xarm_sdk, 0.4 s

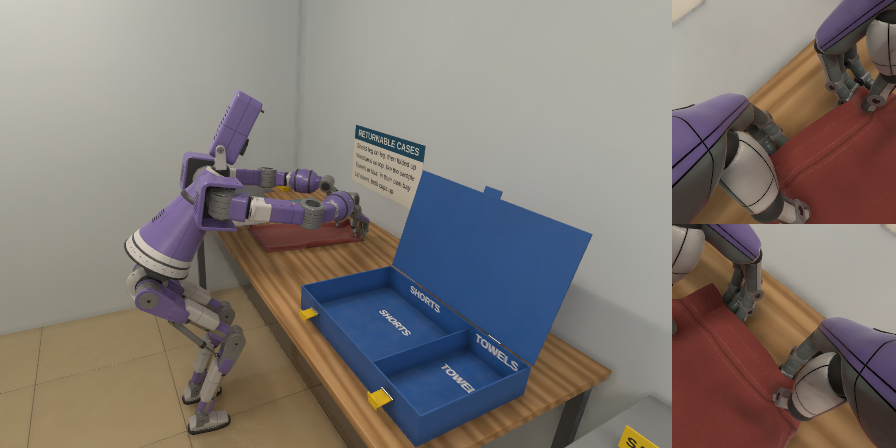R 712 -40 23, -9 9 -99, 96 27 -6, 0, tips 16 46 122, 22 59 126, 4 56 124, -13 53 121. L 717 75 29, -6 -9 -99, -96 28 3, 62, tips 15 -8 124, 21 -85 126, 4 -85 125, -13 -85 122. Base. Camera -193 -1614 789, 42 83 -37, 90 -43 6
right.set_servo_cartesian([712.1, -40.0, 23.5, -176.6, -6.1, 105.6])
right.set_gripper_position(0)
right.move_thumb(16.4, 46.5, 121.7)
right.move_index(21.8, 58.8, 125.7)
right.move_middle(3.6, 56.1, 124.1)
right.move_ring(-12.9, 52.7, 121.4)
left.set_servo_cartesian([716.8, 75.5, 29.2, 178.0, -6.1, -105.9])
left.set_gripper_position(545)
left.move_thumb(14.9, -8.4, 124.4)
left.move_index(21.5, -84.7, 125.5)
left.move_middle(3.6, -85.1, 124.9)
left.move_ring(-12.8, -85.3, 121.5)
base.move(0.0, 0.0, 0.0)

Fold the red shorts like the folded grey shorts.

right.set_servo_cartesian([711.9, -39.9, 23.5, -176.6, -6.1, 105.6])
right.move_thumb(16.3, 52.4, 119.5)
right.move_index(20.4, 49.3, 122.6)
right.move_middle(3.7, 55.2, 123.7)
left.set_servo_cartesian([710.4, 77.6, 54.7, 180.8, -3.4, -105.4])
left.set_gripper_position(546)
left.move_thumb(15.0, -8.9, 124.4)
left.move_index(21.4, -84.3, 125.5)
left.move_middle(3.7, -84.7, 124.9)
left.move_ring(-12.8, -85.0, 121.6)
base.move(0.0, 0.3, 0.0)
